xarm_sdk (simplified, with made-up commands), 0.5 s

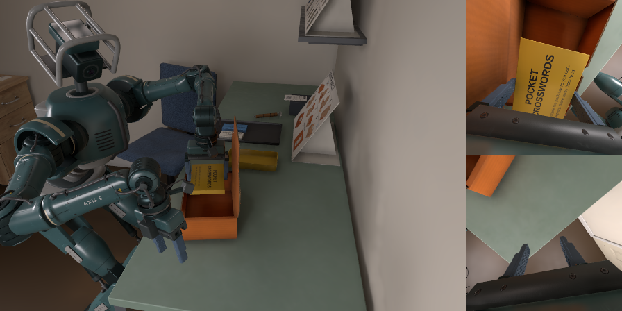R 512 -378 912, 18 3 -98, 93 -33 16, 60. L 466 -29 892, -1 1 -100, -94 -35 0, 104. Base. Camera 823 -901 1506, -26 83 -50, 96 30 0
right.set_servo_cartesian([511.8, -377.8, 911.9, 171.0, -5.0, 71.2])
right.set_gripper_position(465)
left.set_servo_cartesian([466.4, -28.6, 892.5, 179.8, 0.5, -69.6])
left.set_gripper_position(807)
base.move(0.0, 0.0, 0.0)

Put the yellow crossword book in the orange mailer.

right.set_servo_cartesian([511.7, -377.7, 912.2, 171.0, -5.0, 71.2])
left.set_servo_cartesian([484.9, -68.5, 811.8, 180.0, -0.1, -69.7])
left.set_gripper_position(746)
base.move(0.0, 0.1, 0.0)
